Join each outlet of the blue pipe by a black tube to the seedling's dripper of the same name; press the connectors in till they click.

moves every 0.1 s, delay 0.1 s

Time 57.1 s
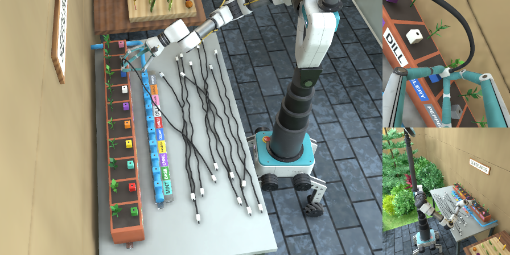C551 R427835604417545467449461577010t500490697i494509693m490507697e553818688

hold
hold
R499512500501501498500
R499513499502501497500t499545476m556466457
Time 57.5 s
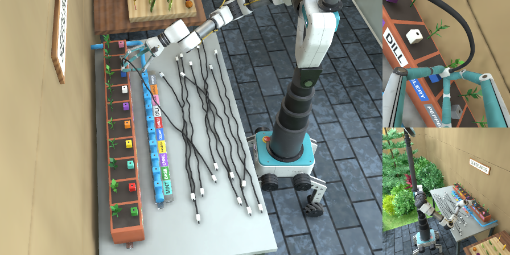C551 R427835604417545467449461577010t500490697i494509693m490507697e553818688

R499515499
R499517500
R499517500t500546474m555467458
hold
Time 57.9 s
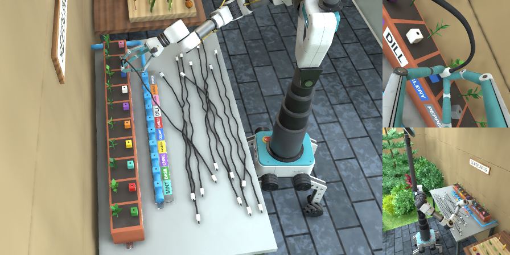C551 R427836604417546468449461576009t500490697i494510693m490507697e553818687

hold
hold
hold
hold
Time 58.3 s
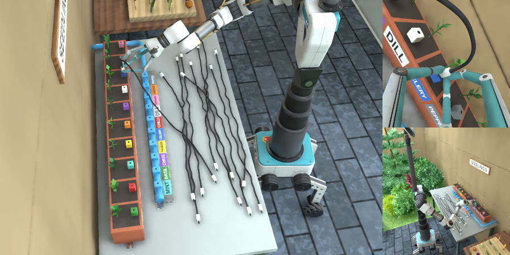C551 R426837604417546468449461576010t500490696i494510693m490507697e553818687

hold
R502505500t500543476i464466468m553468461
R503498499t500540479i468468473m549470466
R503495499t500537481i471470476m547472469
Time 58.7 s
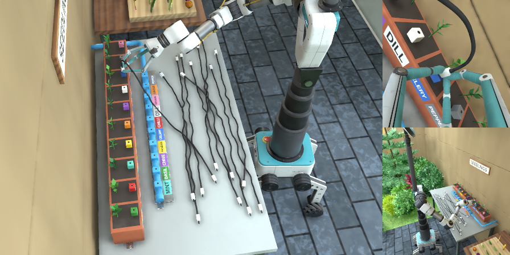C551 R426836604417547468449461576010t500490696i494510693m490507698e553818687

R503494499t500535483i473471479m545473472
Rt500534484i475472480m543475473
Rt500534484i476473481m542476474
Rt500533485i477474482m542477475
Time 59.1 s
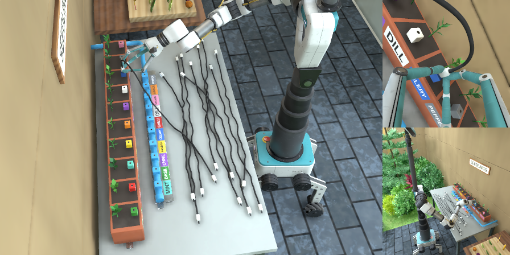C551 R426836604418548469448461576010t500489697i494509693m489506698e552818687

Ri478474482m541477476
Rt500532485i478474483
Rt500525490i482483488m531483484
Rt500509497i494493497m511494496
Rt500499500i501500500m500500501
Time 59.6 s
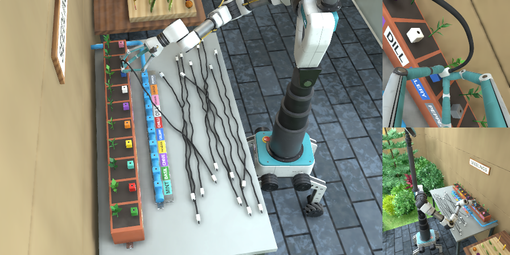C551 R427836604418548469448461576011t500489697i494510693m489506698e552818687

Ri501500500m499500500
Rt500499499i502500500m500500499
Rt500499500i502500500m500501499
Rt500494500i509502501m497502499
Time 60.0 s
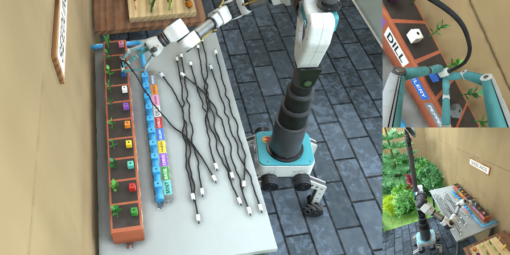C551 R427835604418547469449461576015t500486697i495511694m486508699e552818687

Rt500490501i518504504m495503500
Rt500492502i524502506m495503501
Rt500497501i523500505
R501499499499500500500t500500501i509498502
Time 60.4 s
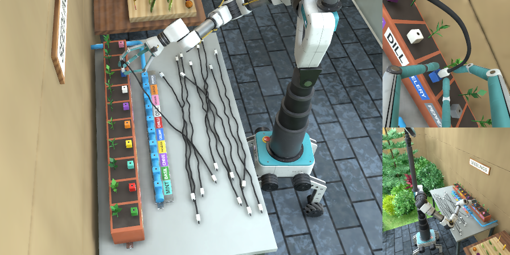C551 R427835604418547469448461576033t500476699i517514699m481511699e552818687

R501499500494504498500i501498500e502502500
R502499501487507495500i497498500
R502498501483510493500
R502498500482510493500
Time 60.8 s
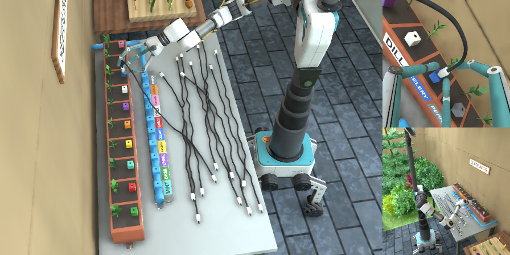C551 R427835604418547468451471582034t500477700i521512700m481511699e553818687

R505496500487508495500
R508493502
R515488505
R520483508t500503500i497498500m502499500
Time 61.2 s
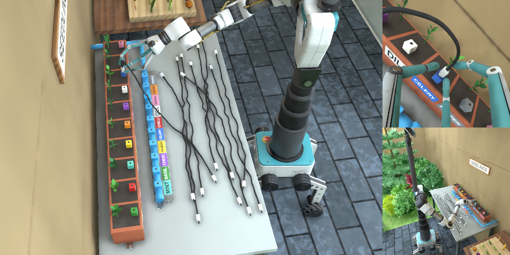C551 R429833605418548468457486589034t500477700i520512700m481511699e555822685

R527476509501500499500t500505498i493496498m506497498e506491522
R531471510502500497500t500516495i480489493m520489493
R534464511503500494500t500504499i495497498m504497499
R537460512503500491500t500495503i507504503m493504503
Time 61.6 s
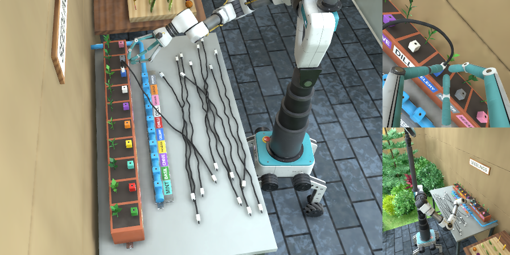C551 R438825609419550469457485589005t500489696i506504695m494504695e557820691

R539458513504500489500m489506504e491469522
R539460513505500487500t500496501
R533468511505499487500
R525477507505499489500
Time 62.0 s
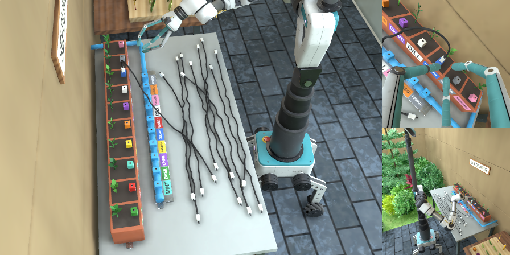C551 R451812614426561472456487589027t500480700i517510700m483510699e554810698

R514487504
R507494501
hold
R501499498500500499500
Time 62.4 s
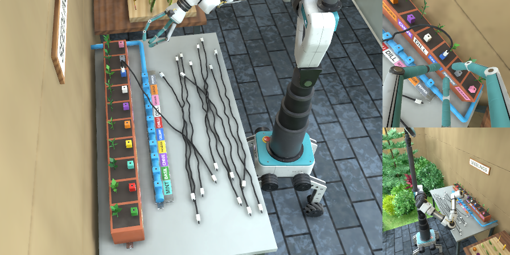C551 R457808616431567474454487588027t500480699i517510700m483510699e551804700

R501499498
hold
B500501500
B499507500
